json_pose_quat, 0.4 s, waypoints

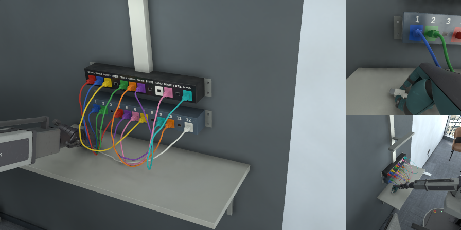R 748 191 14, 28 53 -80, 94 -33 11, 0, tips 17 34 120, 16 60 122, 7 35 83, -8 30 75, -17 31 67. Base. Camera -254 -810 820, 76 45 -46, 49 -87 -5
{"arm": {"position": [0.748, 0.191, 0.014], "rotation": [0.137, -0.762, -0.564, -0.286], "gripper": 0.000, "thumb": [0.017, 0.034, 0.120], "index": [0.016, 0.060, 0.122], "middle": [0.007, 0.035, 0.083], "ring": [-0.008, 0.030, 0.075], "little": [-0.017, 0.031, 0.067]}, "base": [0.000, 0.000, 0.000]}

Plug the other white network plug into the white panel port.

{"arm": {"position": [0.747, 0.191, 0.015], "rotation": [0.135, -0.762, -0.565, -0.285], "thumb": [0.017, 0.040, 0.118], "index": [0.017, 0.052, 0.120], "middle": [0.006, 0.033, 0.077], "ring": [-0.008, 0.029, 0.069], "little": [-0.016, 0.030, 0.060]}}
